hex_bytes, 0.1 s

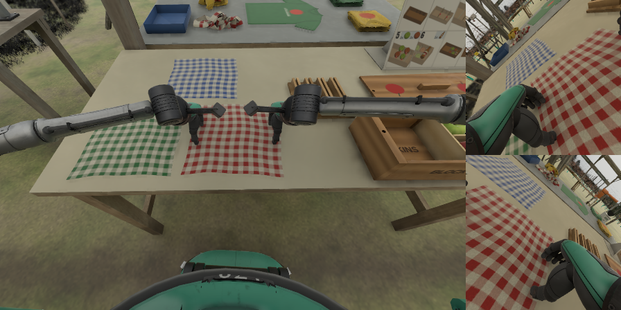R 125 428 375, 0 100 1, 3 -1 100, 62, tips 15 9 125, 21 85 126, 4 86 125, -12 86 122, -28 88 110. L -115 435 379, 0 100 0, -3 0 -100, 62, tips 15 -8 124, 21 -85 125, 4 -85 125, -12 -87 122, -27 -88 109. Base. Head 3 49. Camera 454, -1 83 55, 100 1 0

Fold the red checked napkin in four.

8008008198008008005A680080080080080080080080080080080080080080080080080081A8008008005A0800800800800800800800800800800800800800800800800800800800800
